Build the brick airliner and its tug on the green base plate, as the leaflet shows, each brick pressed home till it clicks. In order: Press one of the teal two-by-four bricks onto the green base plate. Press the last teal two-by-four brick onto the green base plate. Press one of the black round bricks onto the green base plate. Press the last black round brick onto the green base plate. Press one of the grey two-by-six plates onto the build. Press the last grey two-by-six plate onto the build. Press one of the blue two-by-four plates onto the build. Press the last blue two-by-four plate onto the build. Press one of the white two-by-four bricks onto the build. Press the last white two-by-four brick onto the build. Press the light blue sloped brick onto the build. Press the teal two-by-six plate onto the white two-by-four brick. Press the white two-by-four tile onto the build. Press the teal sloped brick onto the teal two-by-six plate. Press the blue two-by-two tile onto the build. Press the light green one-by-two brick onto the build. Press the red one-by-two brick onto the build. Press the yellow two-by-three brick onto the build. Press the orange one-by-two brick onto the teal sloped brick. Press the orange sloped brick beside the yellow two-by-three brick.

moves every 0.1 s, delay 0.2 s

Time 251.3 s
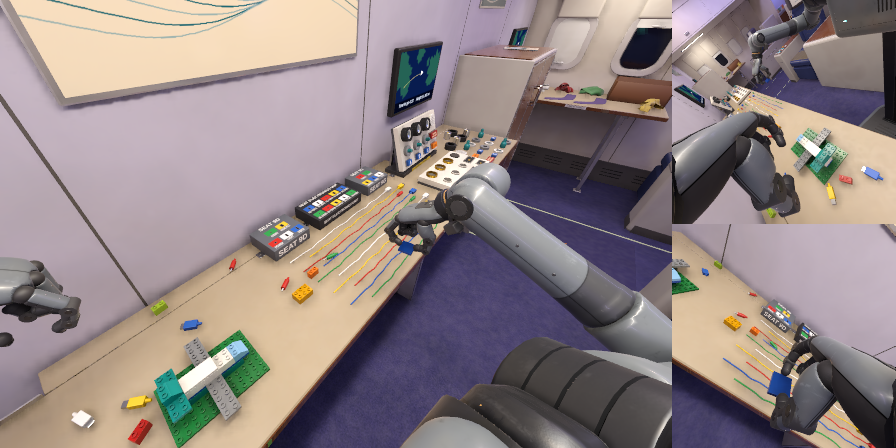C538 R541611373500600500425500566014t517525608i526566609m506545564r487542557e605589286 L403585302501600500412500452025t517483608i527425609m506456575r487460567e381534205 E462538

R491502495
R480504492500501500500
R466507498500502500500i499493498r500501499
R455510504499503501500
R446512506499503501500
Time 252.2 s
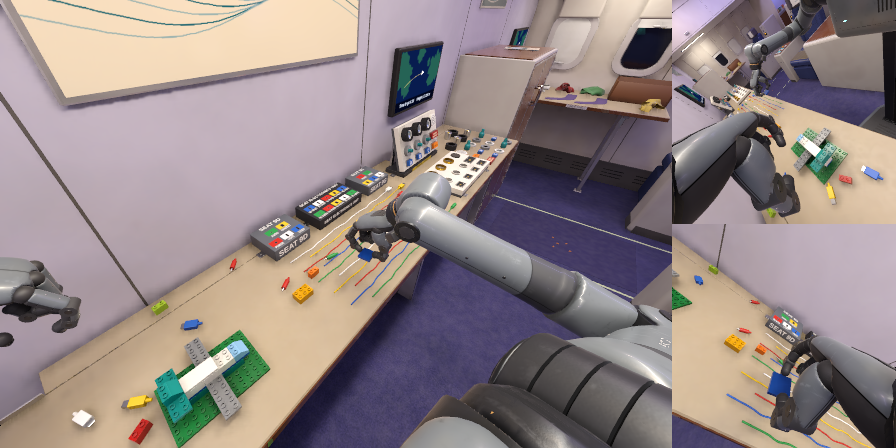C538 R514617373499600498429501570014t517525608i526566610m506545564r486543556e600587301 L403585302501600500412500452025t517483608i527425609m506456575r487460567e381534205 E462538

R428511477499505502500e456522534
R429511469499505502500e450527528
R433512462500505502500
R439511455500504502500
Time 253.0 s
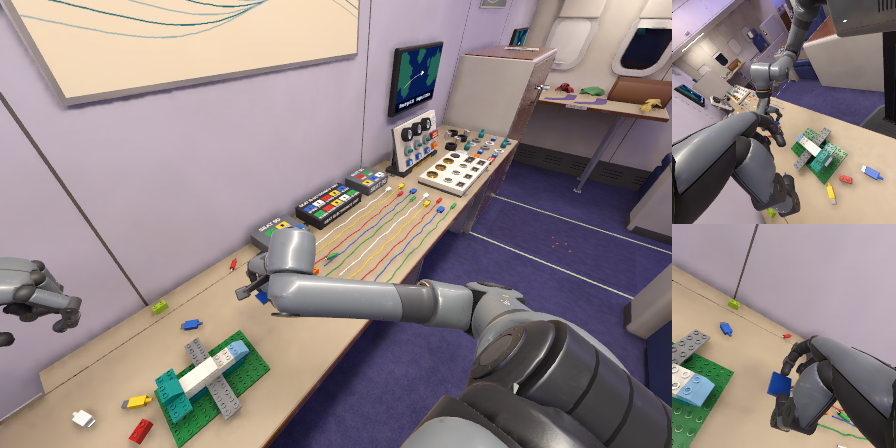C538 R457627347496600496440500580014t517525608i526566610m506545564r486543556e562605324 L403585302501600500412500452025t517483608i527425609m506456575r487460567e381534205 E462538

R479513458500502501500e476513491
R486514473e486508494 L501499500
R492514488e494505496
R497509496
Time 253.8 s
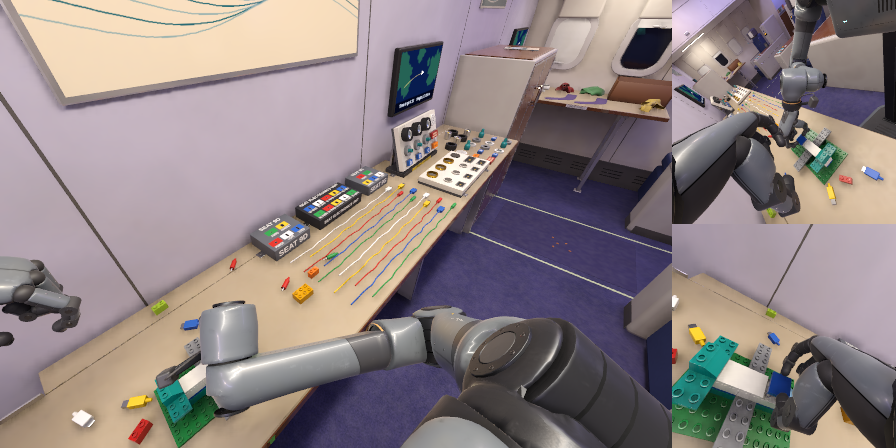C538 R442636323494600496443500582014t517525608i526566610m506545564r486543556e545614319 L403585302501600500412500452025t517483608i527425609m506456575r487460567e381534205 E462538

R501504500498499501500i499494498
R502508500496498502500t501503498
R502508500i499495498 L500500499
R501506500
R500504500t501502499r500500501 L500500500
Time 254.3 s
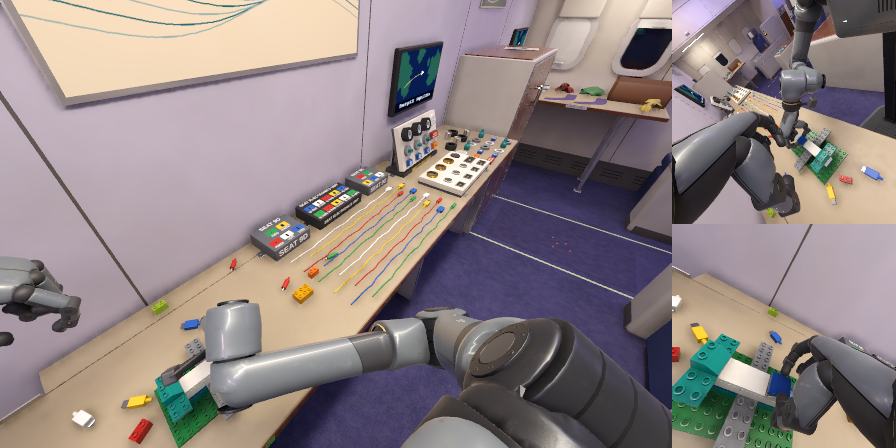C538 R442638323493600493442502581014t517525607i526566610m506545564r486543556e547614318 L403585302501600500412501452025t517483608i527425609m506456575r487460567e381534205 E462538

R500502501t501501499i500495498
R499502501r500499501
R498502501m500500501
R499502499
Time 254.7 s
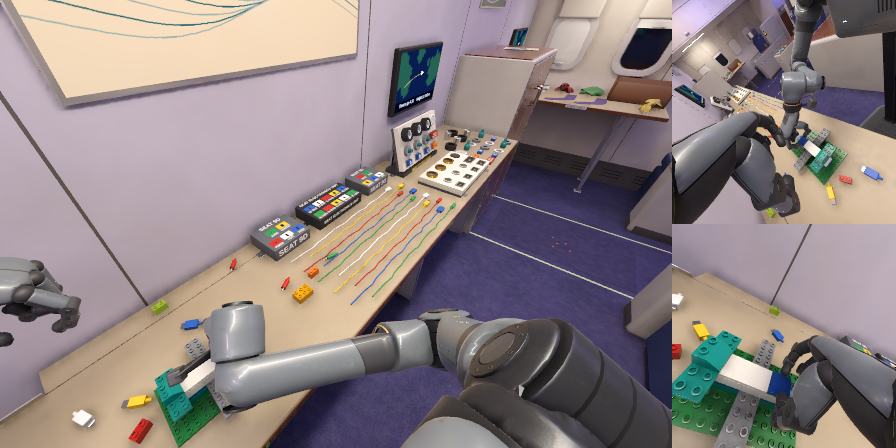C538 R442639323493599493442502581014t517525607i526567610m506545564r486543557e548614318 L403585302501600500412501452025t517483608i527425609m506456575r487460567e381534205 E462538

R500502497t501503499i500495498
R501502498m500500499
R503502499r500501499
R502504500
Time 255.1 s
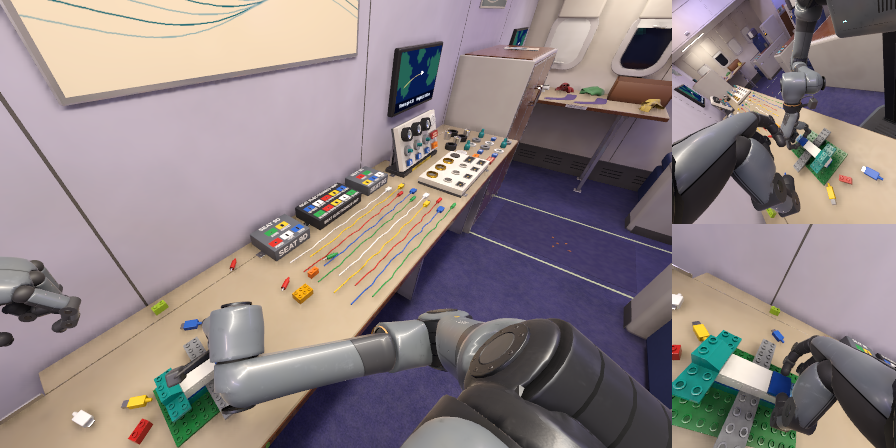C538 R442639323492599493442501581014t518525607i526566610m506545565r487542557e548614318 L403585302501600500412500452025t517483608i527425609m506456575r487460567e381534205 E462538

R500506501t500505498i499492497
R499508501t501511496i499487494m500500501r500499501
R500510501t502517493i499482491
R500510501
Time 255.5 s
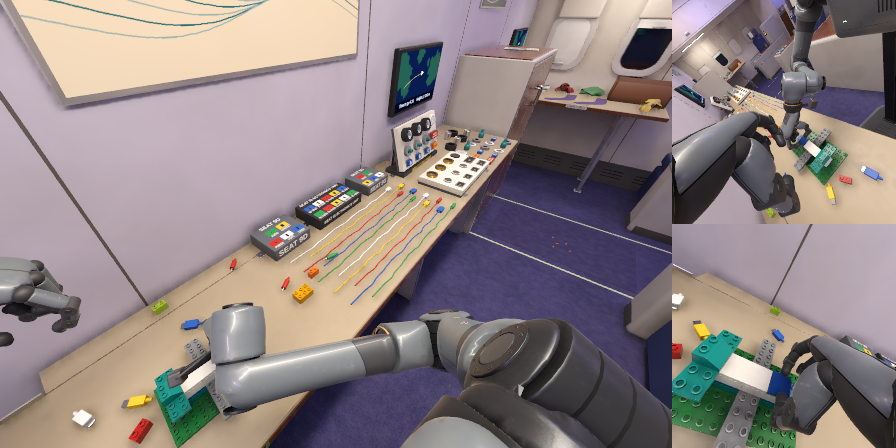C538 R442640323492599493442501581014t518525608i526566609m506545564r486543556e548614318 L403585302501600500412500452025t517483608i527425609m506456575r487460567e381534205 E462538

R500511501m500500499
R500511501r500501499
hold
hold
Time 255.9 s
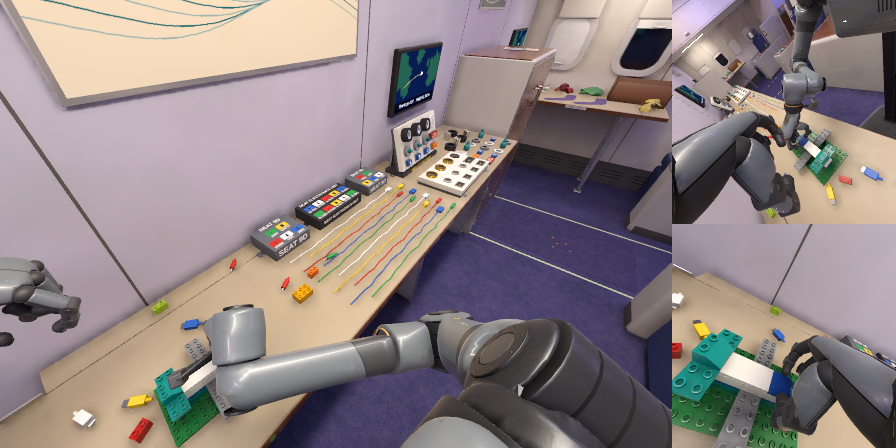C538 R441641323492599493442501581014t517525607i526566609m506545564r487542557e548615318 L403585302501600500412500452025t517483608i527425609m506456575r487460567e381534206 E462538

R500507501t501509497i499490496 L496507507501497500500
R500504501t500501500i500499500r500499501 L493514515502494501500
R500502501t500499500i500501500 L489525525504487504500
R500501501t500498500i500502500 L485533532506480506500
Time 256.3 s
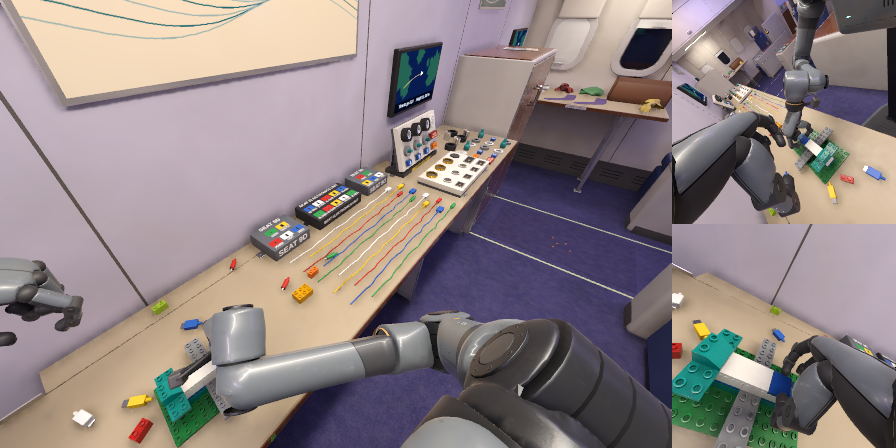C538 R441640323492599493442501581014t517525608i526566609m506545563r486543556e548615318 L402586304500600501414501449025t517483608i527425609m506456575r487460567e381535206 E462538

R500500501t500497500i500503500 L485535534507476508500
R500498500t500496501i500503500 L486534533507474509500e500500510
R500490500t500493500i501507500m500499504r500499503 L488532532507473510500e501498514
R501484502499498500500t500495500m500500506r500499505 L489531531506473511500
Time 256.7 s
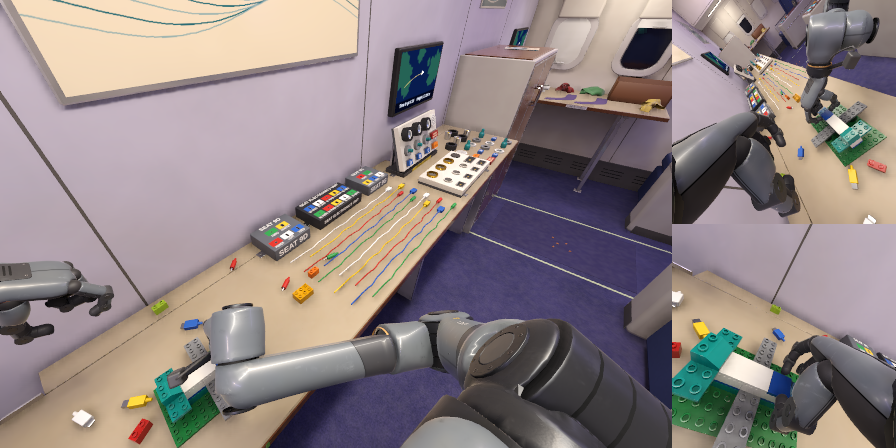C538 R442641323493599493442502581018t517522608i526569609m506545563r487542557e548615317 L396600316489599507433498426025t517483608i527425609m506456575r487460567e380538209 E462538

R501487513494492503500m500501507r500498506 L489531531505473511500
R500495523488486507500t500504500i500496500m500500508r500499507 L489531532504473512500
R500507527483482509500t500510500i499490500m500499506 L488534535503473512500
R500516526482481509500t500512500i499488500 L487535537503474512500
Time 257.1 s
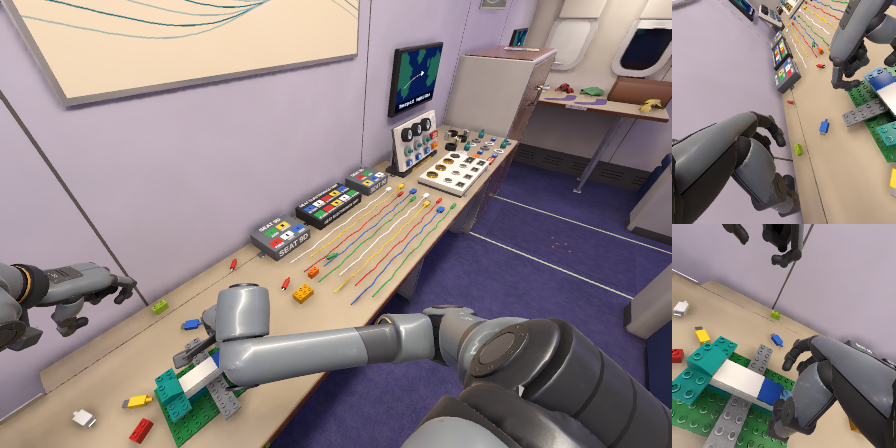C538 R442636327491599486435505576026t517517608i527575609m506545570r487540563e549613320 L390614330471596504468495405025t517483608i527425609m506456575r487460567e381540218 E462538

R500522525482482507500t500510500i499490500 L486536535501477511500
R500524522484485506500 L487534532500481509500
R499521514490491504500t500504500 L490526522500488506500
R499517506496497502500t500494499i500497499 L494517511501495503500
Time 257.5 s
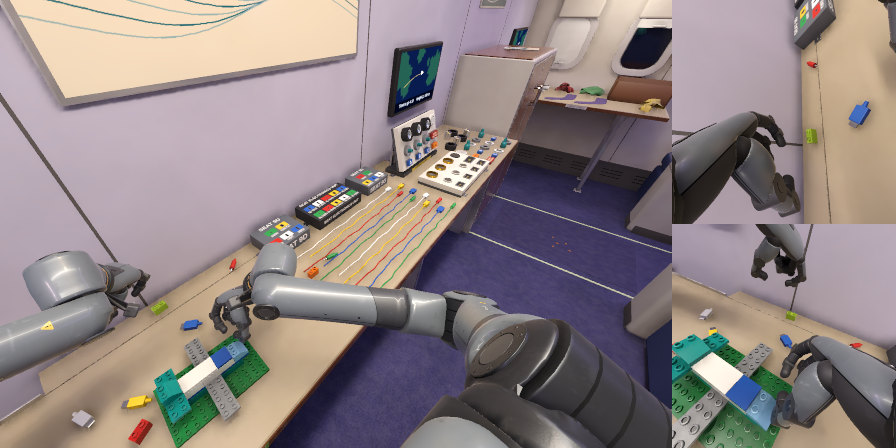C538 R441643336488590458416514553007t517529608i525562609m506544575r487540567e556608323 L384629344457590492504493400025t517483608i527425609m506456575r487460567e385553237 E462538

R500509501t501501498i500493497m500500498r500500498 L497507503501498501500
R500503499500500500500t500501500i500501500m500500501r500501500 L499502499
R500500500t500502501i500502501m500500501r500500501
Rt499502501m500500501r500500501
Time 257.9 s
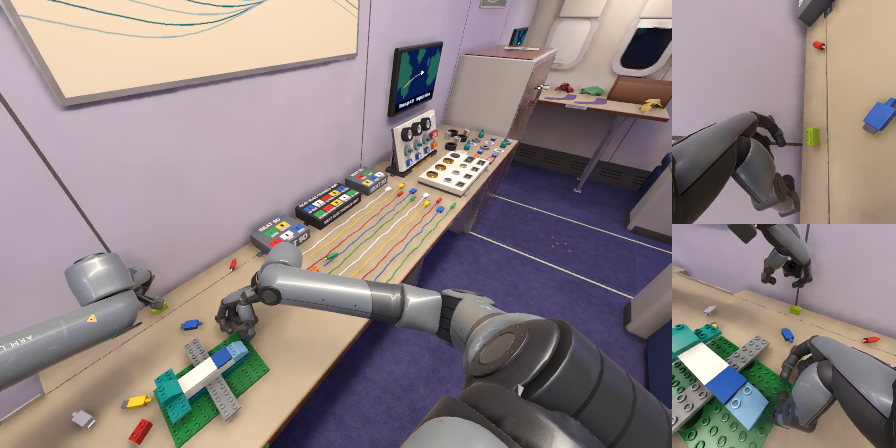C538 R441648339488587452413515548005t518529607i525557607m506544574r487540566e555608323 L382635348454588488512493401025t517483608i527425609m506456575r487460567e390560246 E462538

Rt500501499i500498499
Rt500502500i500501500
Rt500501500i500501500 L500501502500504500500
R501500500 L499502506500509500500
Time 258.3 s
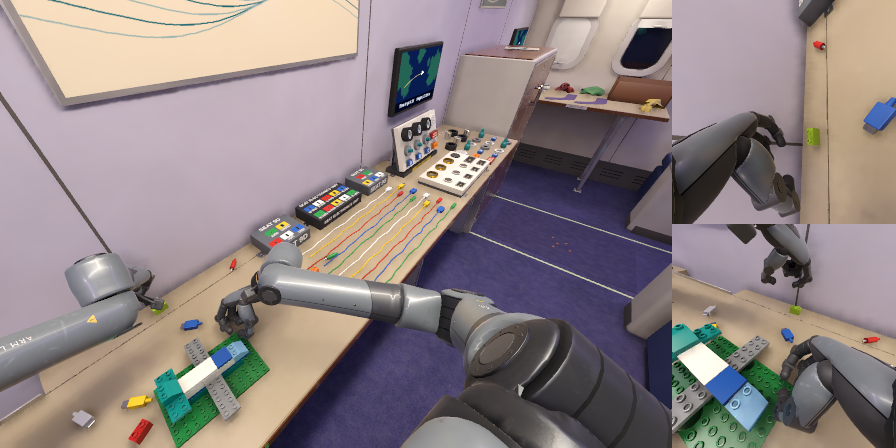C538 R441648339488587451413515548003t517532607i525559608m506544575r487540567e555608323 L382635348454588489512494401025t517483608i527425609m506456575r487460567e390560246 E462538

L497505508500517501500e499498499
R500500500 L497508509500526500500e497497495
L496512507500529500500e497499495
L497517503500526500500e499499498
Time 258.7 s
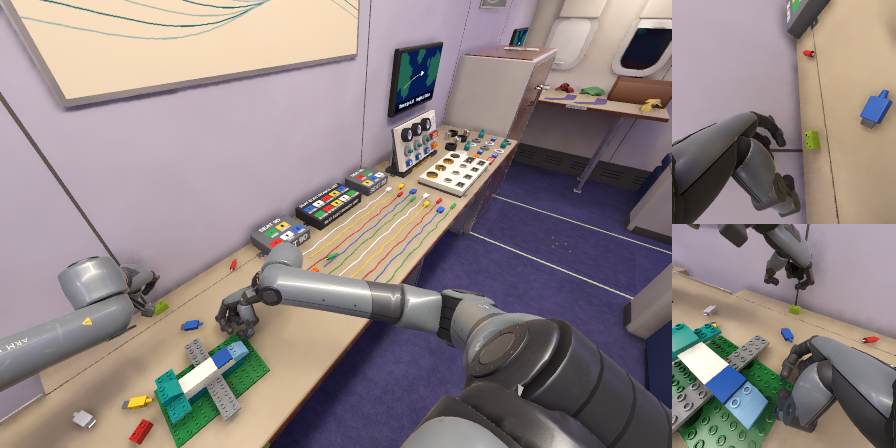C538 R441649339488587452413515548003t517532608i525560609m506544575r487540567e555608323 L381638351452588497493493400025t517483608i527425609m506456575r487460567e390560245 E462538

L498520501501518500500
L500522500
L500520500
L500513500500500500500
